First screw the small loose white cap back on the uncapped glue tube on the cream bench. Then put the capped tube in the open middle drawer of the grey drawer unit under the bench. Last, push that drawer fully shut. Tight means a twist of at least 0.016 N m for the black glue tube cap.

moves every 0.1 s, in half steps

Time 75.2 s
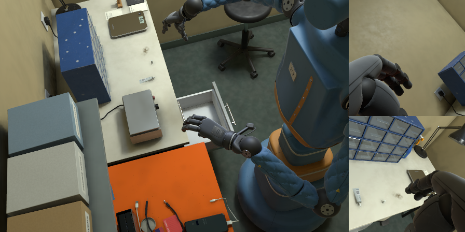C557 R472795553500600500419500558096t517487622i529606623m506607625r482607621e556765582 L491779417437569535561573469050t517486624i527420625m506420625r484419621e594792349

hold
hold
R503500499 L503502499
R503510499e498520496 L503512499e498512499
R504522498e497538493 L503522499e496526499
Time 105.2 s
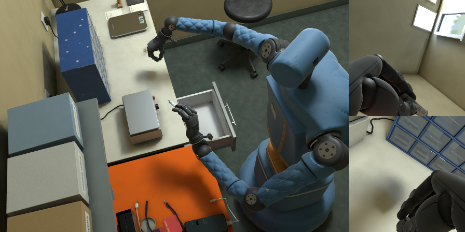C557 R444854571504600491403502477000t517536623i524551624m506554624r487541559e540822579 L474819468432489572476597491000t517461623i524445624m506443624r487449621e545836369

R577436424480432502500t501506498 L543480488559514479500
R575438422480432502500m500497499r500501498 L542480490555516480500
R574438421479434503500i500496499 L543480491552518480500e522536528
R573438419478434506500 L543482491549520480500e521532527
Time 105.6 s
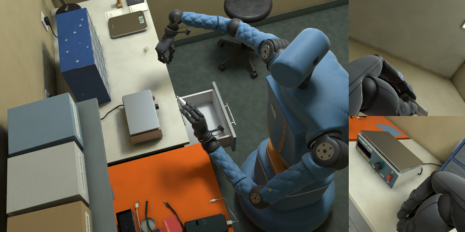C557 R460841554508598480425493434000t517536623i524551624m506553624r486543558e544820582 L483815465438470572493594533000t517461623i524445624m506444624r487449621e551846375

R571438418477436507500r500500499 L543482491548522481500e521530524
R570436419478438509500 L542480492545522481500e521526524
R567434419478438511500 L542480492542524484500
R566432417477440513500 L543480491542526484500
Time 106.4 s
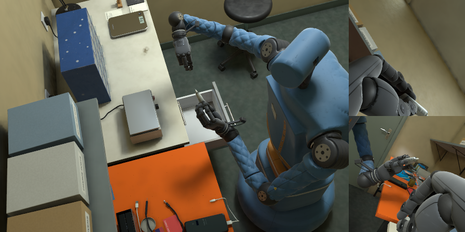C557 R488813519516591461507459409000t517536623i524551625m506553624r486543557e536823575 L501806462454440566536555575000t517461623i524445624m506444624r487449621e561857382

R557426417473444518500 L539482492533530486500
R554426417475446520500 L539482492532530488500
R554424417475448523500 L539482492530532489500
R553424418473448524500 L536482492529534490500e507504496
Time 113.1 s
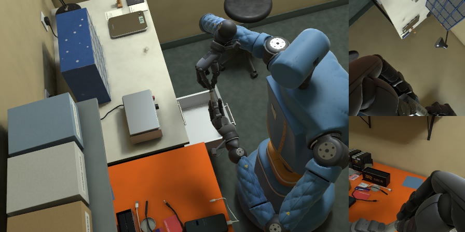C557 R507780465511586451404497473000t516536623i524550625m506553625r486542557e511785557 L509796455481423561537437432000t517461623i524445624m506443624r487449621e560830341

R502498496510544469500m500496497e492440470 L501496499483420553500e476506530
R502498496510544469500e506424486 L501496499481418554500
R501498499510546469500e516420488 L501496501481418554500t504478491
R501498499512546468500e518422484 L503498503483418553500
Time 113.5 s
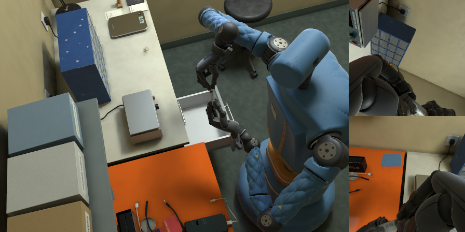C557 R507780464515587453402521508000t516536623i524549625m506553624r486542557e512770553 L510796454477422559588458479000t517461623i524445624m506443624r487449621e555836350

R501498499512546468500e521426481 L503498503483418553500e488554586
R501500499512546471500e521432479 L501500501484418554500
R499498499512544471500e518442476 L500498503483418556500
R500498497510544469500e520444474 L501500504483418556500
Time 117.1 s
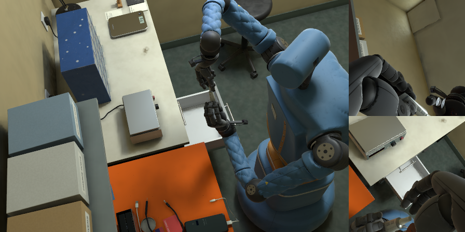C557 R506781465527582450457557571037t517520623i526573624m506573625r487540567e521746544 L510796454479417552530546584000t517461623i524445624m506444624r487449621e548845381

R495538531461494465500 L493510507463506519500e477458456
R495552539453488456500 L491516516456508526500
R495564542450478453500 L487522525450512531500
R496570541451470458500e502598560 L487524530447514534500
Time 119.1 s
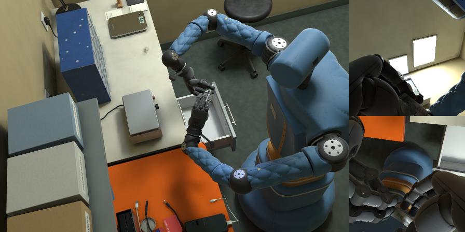C557 R508811481593515466484599500026t517525623i526569624m506566625r487540567e514784561 L505810472533499595491600504000t517461623i524445624m506444624r487449621e531808377

Rt500504500m500495500
Rt500504500i500496500m500495500
Rt500504500i500497500m500495500
Rt500504500i500496500m500494499
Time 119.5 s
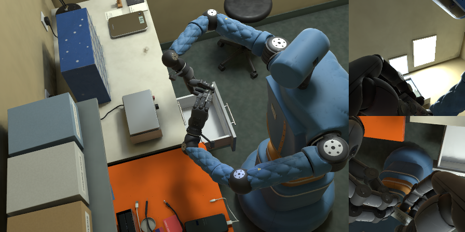C557 R508811481593515466484599500017t517529623i525564624m506560625r487540567e514784561 L505810472533499595491600504000t517461623i524445624m506444624r487449621e531808377

Rt500504500i500496500m500494499
Rt500504500m500497500
Rt500499500i500496500m500501500
Ri500496501
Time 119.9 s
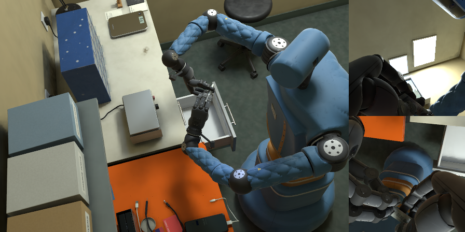C557 R508811481593515466484599500012t517531624i525560624m506558625r487540567e514784561 L505810472533499595491600504000t517461623i524445624m506444624r487449621e531808377

Ri500496500m500500499 Lt502483494i499511495m500506497
Ri500495500 Lt500494498i500504498m500502499
Ri499494500 Lt500501500i500499500m500499500r500499500
Lt500501500i500499500m500499500r500498500
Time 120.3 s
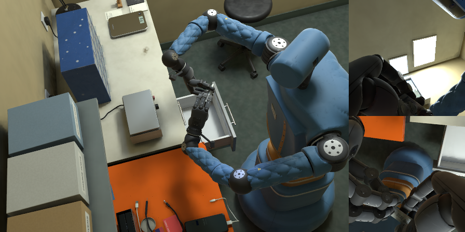C557 R508811481593515466484599500011t517529624i524556625m506558624r487540567e514784561 L505810472533499595491600504002t517462623i524444624m506443624r487448621e531808377

Rt500504499i500499499m500499499 Lt500502500i500498500m500498500r500497500
Rt501510498i500498498m500497499r500500498 Lt500502500i500498500m500497500r500497500
Rt501515496i500496497m500495498r500500497 Lt500506500i501494500m500494500r499493500
Ri500494497m500495498 Lt500511500i501488500m500489500r499484500
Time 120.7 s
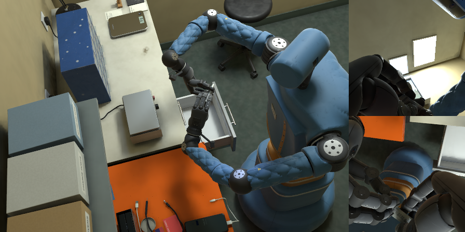C557 R508811481593515466484599500008t517532623i524556625m506558624r487540565e514784561 L505810472533499595491600504009t517465623i525441624m506440624r487445621e531808377

Ri499492497m500493497r500500497 Lt500516500i502484500m500484501r498480500
Rr500500497 Lt500518500i502482500m500483501r498479500
Lt500518500i502483500m500483500r499486500
Rr500500497 Lm500489500r499488500
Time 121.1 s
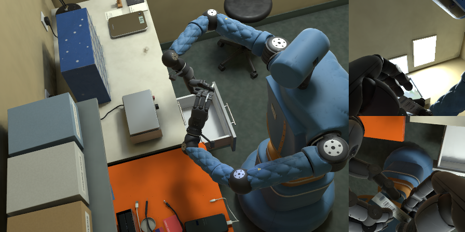C557 R508811481593515466484599500007t516532623i524555624m506557624r487540562e514784561 L505810472533499595491600504042t517482623i526424625m506423625r485423621e531808377

hold
hold
Rt502512497r500501497 Lr500499500
hold
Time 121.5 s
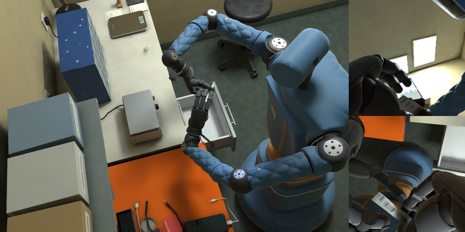C557 R508811481593515466484599500007t516532623i524555624m506557624r487540560e514784561 L505810472533499595491600504060t517491623i527415624m506415625r484415621e531808377

hold
hold
R503500503i499493498r500501499 L502496496
R509512525502500506500 L494496476
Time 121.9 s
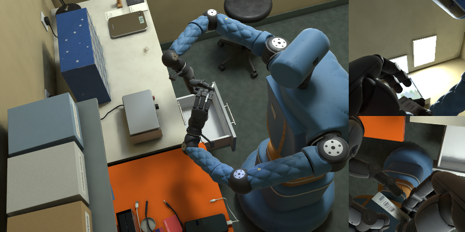C557 R508811481593515466484599500007t517532623i524555625m506556624r487541557e514784561 L505810471533499595491600504060t517491623i527415624m506415625r484415621e531808377

R513528545505500514500 L486498451
R503560543512500535500 L482498438
R494588529520500552500 L482498438
R489602521521500556500e520504522 L486498448501502501500
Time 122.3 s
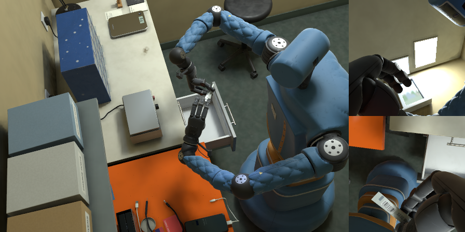C557 R508822489588534468467594506007t517532623i524555625m506556624r486542556e520786569 L501810461532499595491600504060t517491623i527415624m506415625r484415621e533808371

R488604519521500556500 L492498464
R489604521520500555500 L498498483
R492606524517498552500
R493606528516500548500
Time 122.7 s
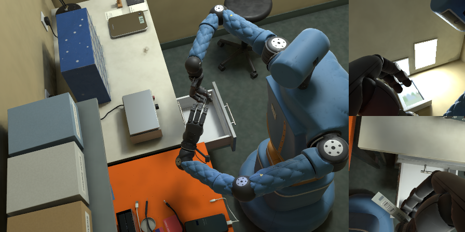C557 R504850495564573477429568519007t517532623i524555625m506556624r486542556e524790573 L499810455533499594491599505060t517491623i527415624m506415625r484415621e533808370

R494606532516500545500
R497606535516500542500e511532509
R499606538515500538500e509534508
R500606543514500536500e510540505
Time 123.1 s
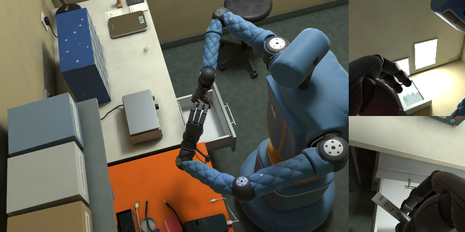C557 R501874503538591486412541524007t517532623i524555625m506556624r486542556e527797576 L499810455533499594491599505060t517491623i527415624m506415625r484415621e533808370

R502608544512500535500e508544503
R502608547512500532500e504548496
R503608548510500529500e505550493 L503496497
R503608548510500526500e502552490
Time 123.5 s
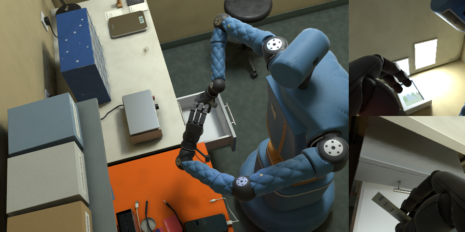C557 R501898513516598494405517526007t517532624i524555625m506556624r486542556e529807576 L499810455533499594491599505060t517491623i527415624m506415625r484415621e533808370

R504608550510502523500e498556483
R506608548507502520500e497558479
R504608547506500516500e499558474
R503608546504500510500e499560472
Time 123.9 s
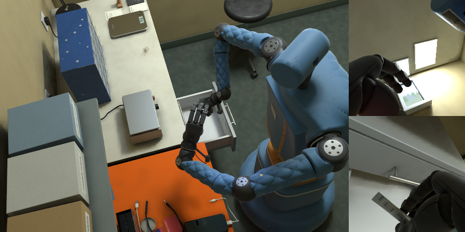C557 R501922524502600500404502527007t517532624i524555625m506556624r486542556e529819572 L499810455533499594491599505060t517491623i527415624m506415625r484415621e533808370

R503608543e510566475
R503610540
R505610536
R504610529
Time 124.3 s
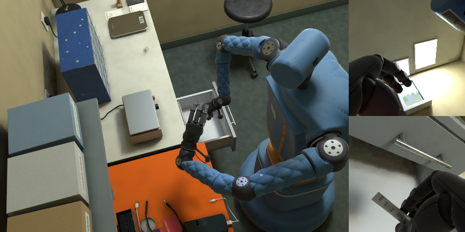C557 R501947532501600500404501527007t517532624i524555625m506556624r486542556e532833566 L499810455533499594491599505060t517491623i527415624m506415625r484415621e533808370

R503610524t500512496r500501500
R503602516
R502588509
R501564504
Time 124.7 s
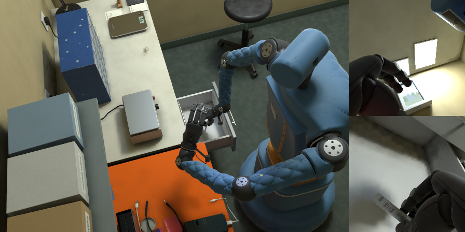C557 R502968536501600500404501527007t516532623i524555625m506556624r486543556e537850553 L499810455533499594491599505060t517491623i527415624m506415625r484415621e533808370

R501544501
R500532500
R500524500501500501500
R500510500
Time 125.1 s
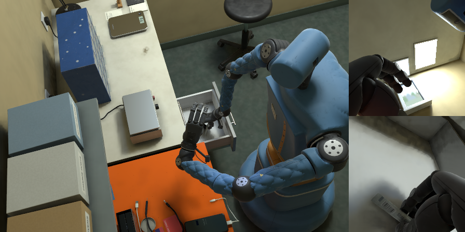C557 R502979536500600500404500527007t516532623i524555625m506556624r486543556e542858545 L499810455533499594491599505060t517491623i527415624m506415625r484415621e533808370

hold
R500496500
hold
Rt501509497i500495498m500496498
Rt500503499i500498499m500499499
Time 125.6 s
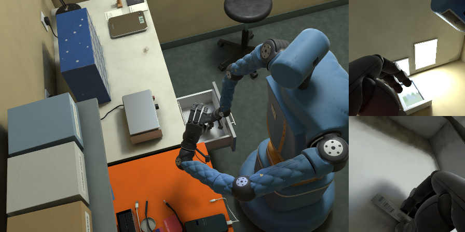C557 R502980536500600500404500527007t516532623i524555625m506556624r486543556e542858544 L499810455533499594491599505060t517491623i527415624m506415625r484415621e533808370

Rt500499500i500501500m500501500
Rt500499500i500502500m500501500
Rt500498500i500502500m500502500
Rt500498500i500503500m500502500
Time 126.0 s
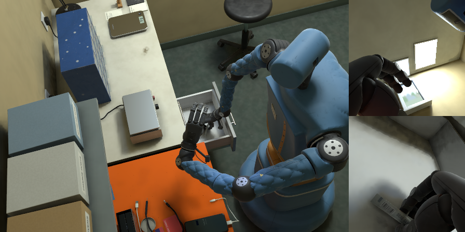C557 R502980536500600500404500527011t516530623i524557625m506558624r486543556e542858544 L499810455533499594491599505060t517491623i527415624m506415625r484415621e533808370

Rt500495500i501507500m500507500r500499502
Rt501491500i501514500m500512500r500499505
Rt501493500m500511501r500499505
Rt501497500r500499505
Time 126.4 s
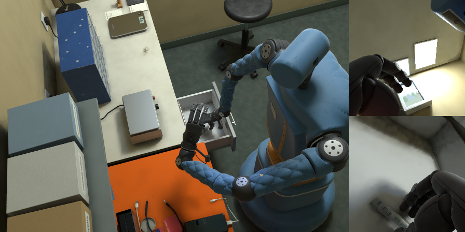C557 R502980536500600500404500527026t516524623i525566625m506567624r487542559e542858544 L499810455533499594491599505060t517491623i527415624m506415625r484415621e533808370

Rr500499505
Rt500501500r500499504
Rr500499504
hold
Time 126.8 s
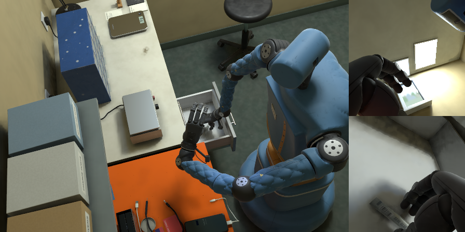C557 R502980536500600500404500527032t517522623i526571625m506571625r487541565e542858544 L499810455533499594491599505060t517491623i527415624m506415625r484415621e533808370

R500492500
R501466499
R503436500
R508412500
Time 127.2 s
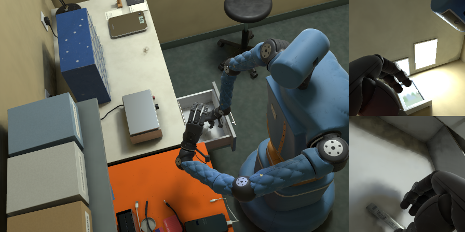C557 R502973536500600500404500527032t517523623i526571625m506571625r487540567e539853551 L499810455533499594491599505060t517491623i527415624m506415625r484415621e533808370

R514400498
R523392498500498503500e491424575
R531388499500496503500e500424569
R543390500501490507500e516430566
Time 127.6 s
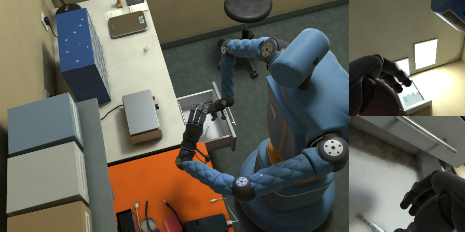C557 R506951536498600501403498526032t517523623i526571625m506571625r487540567e538836568 L499810455533499594491599505060t517491623i527415624m506415625r484415621e533808370

R555394499501486513500e528440561
R571404498502480520500e535452552
R584414498504476523500e539466540
R599434497507470529500e540490526
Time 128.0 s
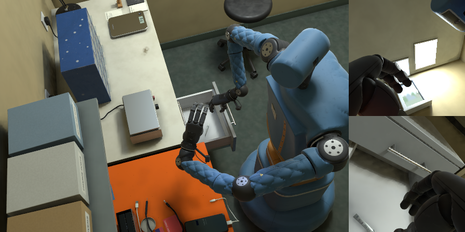C557 R520930536485599502402485512032t517523623i526571625m506571625r487540567e545825580 L499810455533499594491599505060t517491623i527415624m506415625r484415621e533808370

R609458496509466535500e536520508
R614496495512464538500e539556487
R612532494515462538500e549586467
R594566491515468532500e561600454
